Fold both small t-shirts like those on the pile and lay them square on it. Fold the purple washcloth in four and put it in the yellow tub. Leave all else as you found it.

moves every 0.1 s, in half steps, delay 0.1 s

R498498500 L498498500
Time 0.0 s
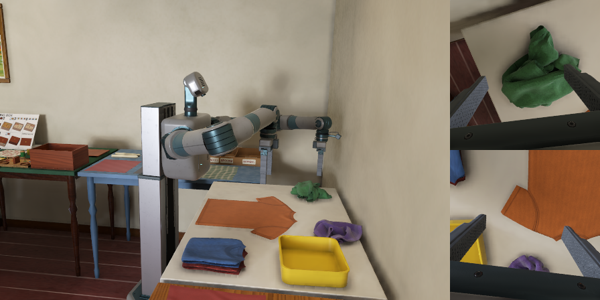C513 R545620624500600500526500597128e497565555 L631647745500600500475500403128e575588809

B497498501
B489493504
B477486508
B466479512
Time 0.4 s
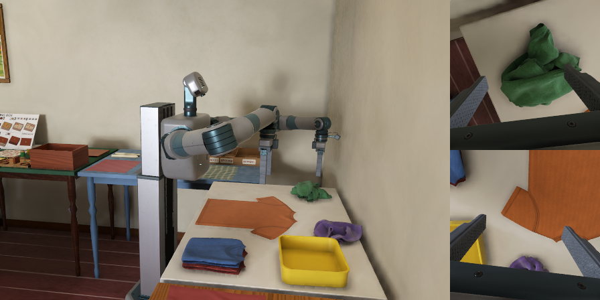C513 R544621624499600500525500597128e496565554 L628648745499600500475500403128e573588809

R488496498 B457473515
B450468517
B445465518
B443464519
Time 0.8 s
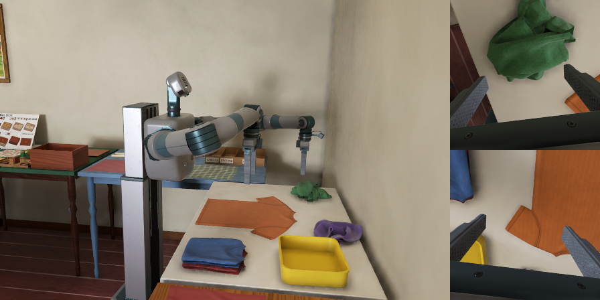C513 R526620621500600500521500598128e483565551 L605647746500600500479500402128e550588808

B444464520
B447466519
B452470517
B460475514
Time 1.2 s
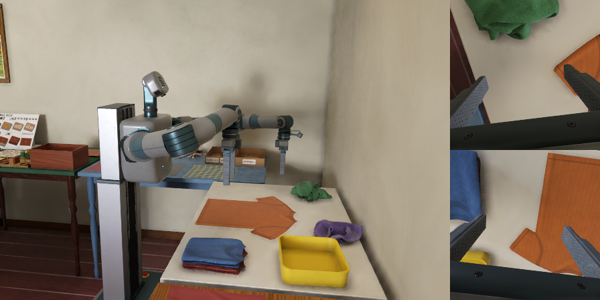C513 R505620617500600500515500599128e466565544 L577646746500600500485500401128e519588805

B469481511
B480487507
hold
hold
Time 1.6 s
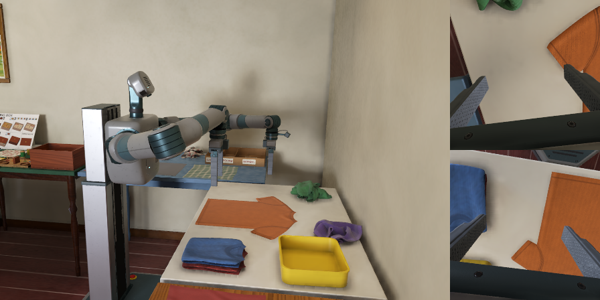C513 R494620614500600500513500599128e457565540 L563646746500600500487500401128e501589802

hold
hold
hold
hold
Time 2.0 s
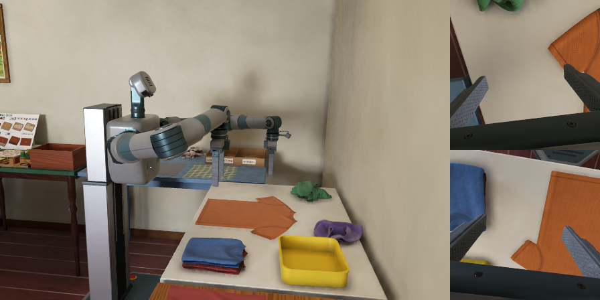C513 R495621615500600500513500599128e457565540 L565647746500600500488500401128e501589802

L496496499
hold
hold
hold
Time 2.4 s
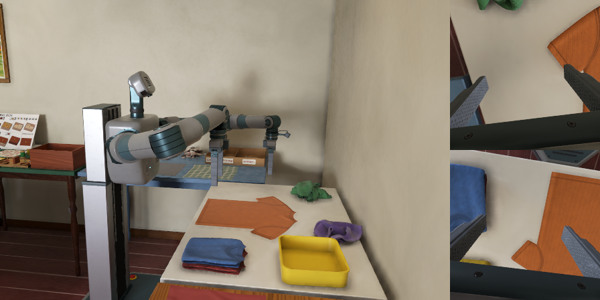C513 R495621615500600500513500599128e456565540 L564647746500600500487500401128e500588802

hold
R477502468498500500500
R455504436496502499500
R438506409494502501500
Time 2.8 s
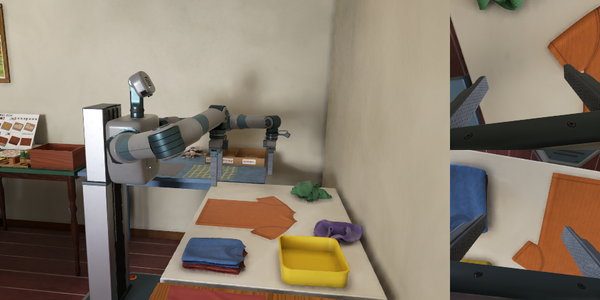C513 R493621613500600499513501599128e456565540 L564647746500600500487500401128e500588802

R432506404494504501500
R434508404492502501500e409522449
R436508407492502501500e406524453
R436508407491502503500e404524456
